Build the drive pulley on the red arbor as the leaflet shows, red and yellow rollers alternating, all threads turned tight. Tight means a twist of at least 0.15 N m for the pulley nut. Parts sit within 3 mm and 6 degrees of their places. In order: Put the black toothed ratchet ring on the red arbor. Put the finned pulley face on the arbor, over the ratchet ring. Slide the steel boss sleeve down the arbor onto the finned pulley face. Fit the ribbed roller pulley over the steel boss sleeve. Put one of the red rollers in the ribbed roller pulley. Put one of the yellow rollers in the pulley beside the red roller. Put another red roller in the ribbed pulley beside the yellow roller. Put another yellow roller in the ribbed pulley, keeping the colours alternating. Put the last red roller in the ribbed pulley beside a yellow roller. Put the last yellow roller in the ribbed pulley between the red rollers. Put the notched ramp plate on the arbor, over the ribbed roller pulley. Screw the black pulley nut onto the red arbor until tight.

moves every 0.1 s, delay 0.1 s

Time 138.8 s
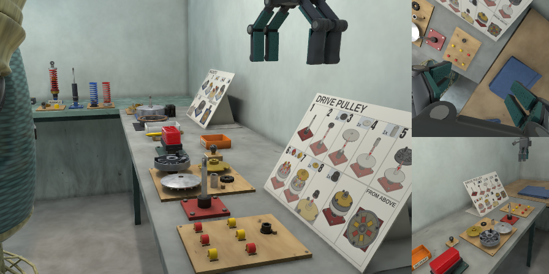C513 R537504395500600501551500414112e441403452

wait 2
R500503502500500501500
R500507504499501502500e503500497
R500511507499501504500e504499494
R500514509498501505500e507499493
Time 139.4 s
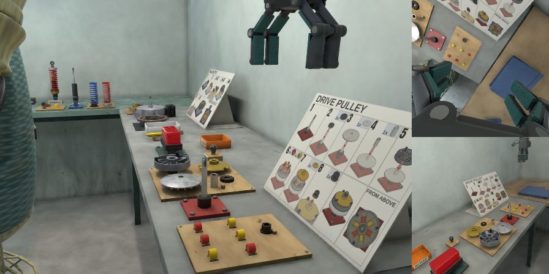C513 R537507396497600500550501414112e442403451

R500518512498502506500e509500493
R500521516497502507500e510500491
R500524519496502508500e512500489
R500525521495502508500e513500487
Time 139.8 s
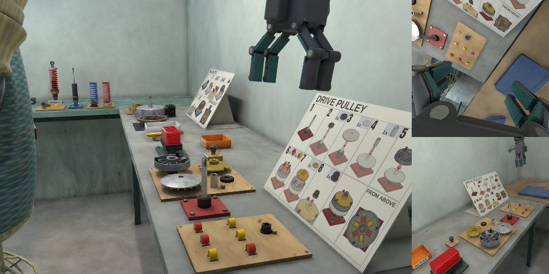C513 R537516403486599495548502412112e447403448

R500526524495502507500e514501486
R500526527494502507500e515501484
R499526529493501506500e516501482
R499526532493501505500e517501481
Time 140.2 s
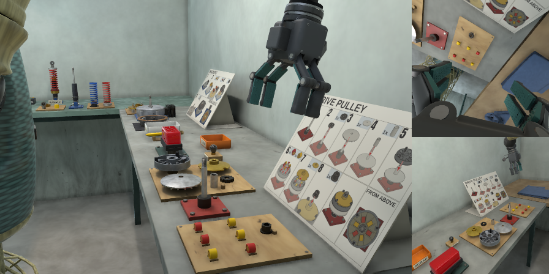C513 R537528415476596486546498411112e453404442

R500524535493500503500e517501480
R501521538493499501500e517502479
R501518541494500499500e517502479
R500517543495500497500e517503477
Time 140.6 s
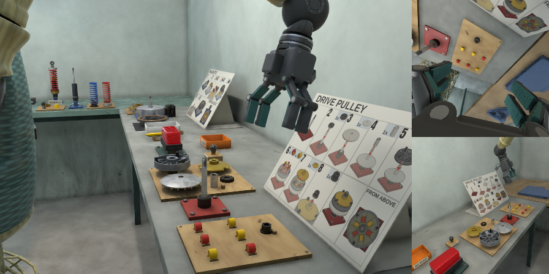C513 R536537431474593475546489412112e461405434

R498515545497499496500e518504475
R497513546499500495500e519505474
R495510547500501494500e520506472
R492508547502501494500e521507471
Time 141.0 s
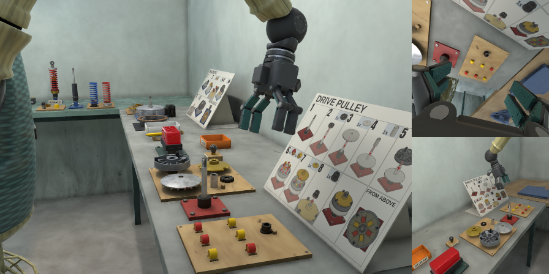C513 R535543451481594471545482412112e469407424

R490505546504502494500e521508470
R489502544505503494500e521510469
R488499542507504494500e520511469
R488495540508504495500e518511470
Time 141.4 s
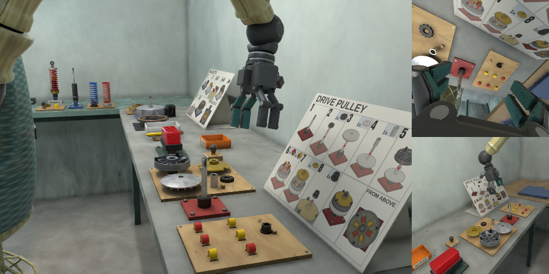C513 R530544471489597477540484410112e478411412

R489491537508504495500e517511472
R490489533508504495500e515511473
R491488529508504496500e513510476
R492487525508504496500e512510479
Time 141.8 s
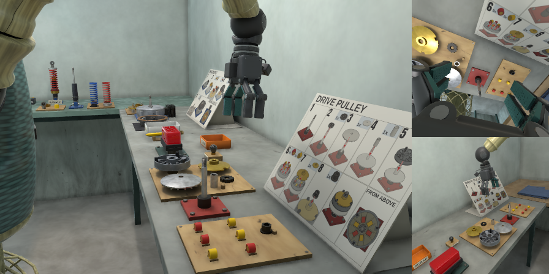C513 R524538487496599490533492406112e484415402

R493487522507504496500e510509481
R495488517506503497500e508508485
R496490513505502498500e506506488
R497492510504502499500e505505491
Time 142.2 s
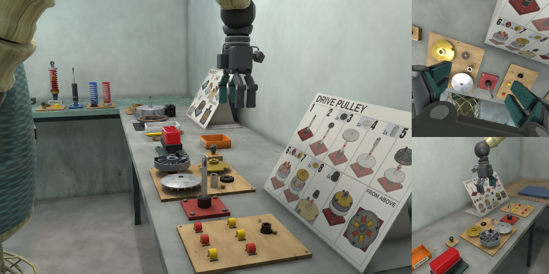C513 R522533494500600498529498404112e487418396

R498495506e503503494
R500497503501501500500e502502497
R500499501
hold
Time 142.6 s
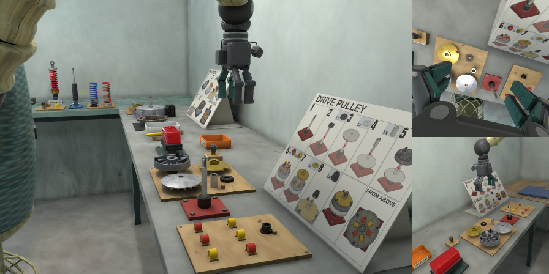C513 R522532495500600500527500404112e488419394

hold
R500501500500500500460
R499506502500500500460
R499512504500500500460
R498523508500499500460
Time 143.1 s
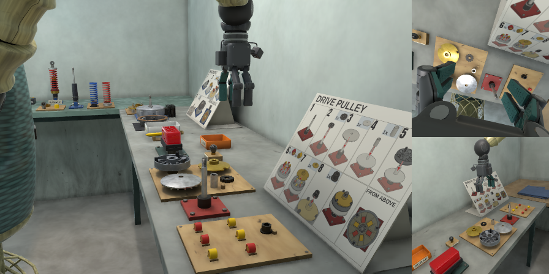C513 R522533496500600500527500404080e489420396

R497533511500499499478e511509520
R497543513
R496548515501500500500
R496550516e516517533
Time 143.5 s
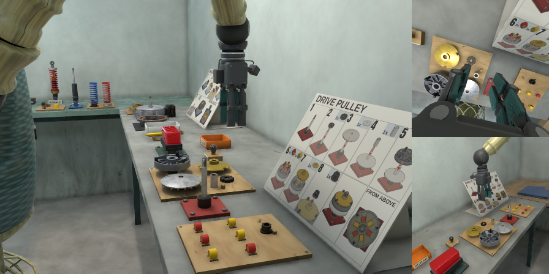C513 R521549501500600500528500404050e494425408

R496549515e515518534
R496545513e512517532
R497537512e510516527
R498526509e507512519
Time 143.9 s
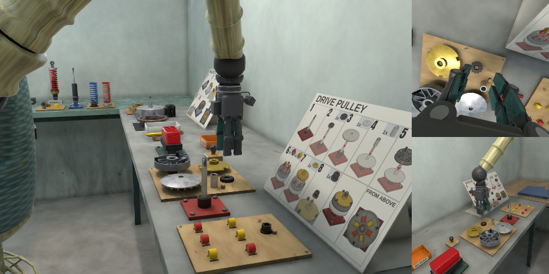C513 R519570507500600500528500404050e500432422

R499516505e504507512
R499507502e501503505
Re500501501
hold
